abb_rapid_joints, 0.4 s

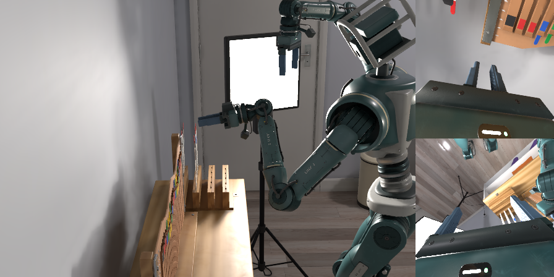R joints 145 12 -103 83 -37 97 -112, 352 -6 427, 0 0 -100, 0 100 0, 110. L joints 34 21 -20 126 -25 -91 36, 542 293 294, 87 47 -17, -48 88 0, 25. Torso joints 432. Base. Camera -302 1728 849, 47 -81 -35, -87 -49 -3
T_ROB_R: MoveAbsJ [144.7,12.2,-103.1,83.3,-37.4,97.4,-111.8], vmax, fine, tool0;
T_ROB_R: g_MoveTo 110.0;
T_ROB_L: MoveAbsJ [33.5,20.7,-19.7,125.9,-24.6,-91.3,36.3], vmax, fine, tool0;
T_ROB_L: g_MoveTo 24.7;
Set_torso [431.9];
Set_base [0.0,0.0,0.0];

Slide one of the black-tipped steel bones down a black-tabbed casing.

T_ROB_R: MoveAbsJ [144.6,12.3,-103.2,83.5,-37.4,97.2,-111.7], vmax, fine, tool0;
T_ROB_L: MoveAbsJ [28.4,14.8,-30.1,116.5,-37.7,-84.9,47.6], vmax, fine, tool0;
Set_torso [433.0];
Set_base [0.1,0.0,0.0];
